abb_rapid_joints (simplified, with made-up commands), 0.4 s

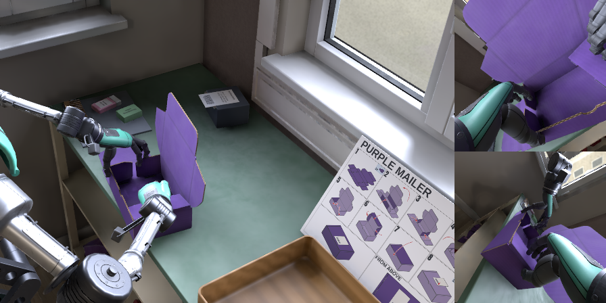R joints 44 55 -72 102 95 -20 -74, 462 -89 84, 44 21 -88, 7 96 26, 32, tips 15 26 125, 21 72 126, 4 73 126, -12 68 121, -27 69 109. L joints 29 44 -58 111 5 -62 63, 470 122 74, 13 -1 -99, -99 7 -13, 87, tips 14 5 123, 20 -83 127, 4 -111 123, -12 -97 121, -28 -98 106. Torso joints 291. Base. Camera -32 -1057 1141, 45 64 -62, 83 -55 5
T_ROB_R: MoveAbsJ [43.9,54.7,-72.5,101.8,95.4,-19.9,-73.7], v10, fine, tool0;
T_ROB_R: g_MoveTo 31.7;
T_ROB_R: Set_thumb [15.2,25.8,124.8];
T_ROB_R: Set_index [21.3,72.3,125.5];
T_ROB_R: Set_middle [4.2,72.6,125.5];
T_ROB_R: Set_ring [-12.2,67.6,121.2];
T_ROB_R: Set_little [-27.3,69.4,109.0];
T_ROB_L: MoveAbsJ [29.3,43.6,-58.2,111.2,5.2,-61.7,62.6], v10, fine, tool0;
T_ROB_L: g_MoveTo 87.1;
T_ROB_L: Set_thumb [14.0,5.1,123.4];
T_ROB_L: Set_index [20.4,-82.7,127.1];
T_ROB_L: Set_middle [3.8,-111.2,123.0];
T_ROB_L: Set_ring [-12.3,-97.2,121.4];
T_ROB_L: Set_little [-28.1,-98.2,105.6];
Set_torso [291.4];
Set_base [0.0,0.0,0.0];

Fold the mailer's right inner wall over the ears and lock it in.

T_ROB_R: MoveAbsJ [44.0,54.8,-72.5,101.9,95.2,-19.9,-73.6], v10, fine, tool0;
T_ROB_R: g_MoveTo 30.2;
T_ROB_R: Set_thumb [15.4,26.8,124.6];
T_ROB_R: Set_index [21.5,71.0,125.3];
T_ROB_R: Set_middle [4.2,72.1,125.1];
T_ROB_R: Set_ring [-12.2,68.0,121.3];
T_ROB_R: Set_little [-27.4,70.0,109.0];
T_ROB_L: MoveAbsJ [29.6,43.3,-58.3,110.2,6.8,-61.9,62.0], v20, fine, tool0;
T_ROB_L: g_MoveTo 60.9;
T_ROB_L: Set_thumb [15.0,-4.3,125.4];
T_ROB_L: Set_index [20.9,-83.1,125.1];
T_ROB_L: Set_middle [3.8,-89.2,125.0];
T_ROB_L: Set_ring [-12.3,-86.7,121.4];
T_ROB_L: Set_little [-27.1,-84.7,109.3];
